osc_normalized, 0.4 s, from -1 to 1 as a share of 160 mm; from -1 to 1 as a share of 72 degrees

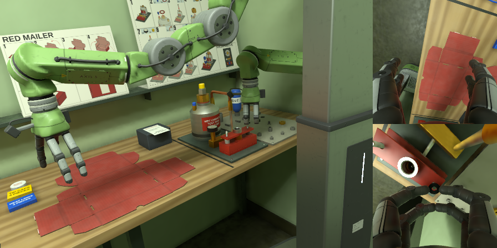R 226 79 88, 0 0 -100, 77 -64 0, 16, tips 19 -16 131, 18 15 131, -18 7 130, -18 -6 130. L 72 763 179, 0 0 -100, 92 40 0, 126, tips 18 74 147, 18 -74 147, -18 -74 147, -18 74 147. Base. Camera -633 701 458, 88 -35 -31, -41 -91 -12

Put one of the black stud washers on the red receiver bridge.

[0.001, -0.001, -0.065, 0.000, 0.000, 0.000, 0.98, 0.000, 0.000, 0.000, 0.000, 0.000, 0.000, 0.000, 0.000, 0.000, 0.000, 0.000, 0.000, 0.000, 0.000, 0.000, 0.000, 0.000, 0.000, -1.00, 0.000, 0.000, 0.000, 0.000, 0.000, 0.000, 0.000, 0.000, 0.000, 0.000, 0.000, 0.000, 0.000, 0.000, 0.000]
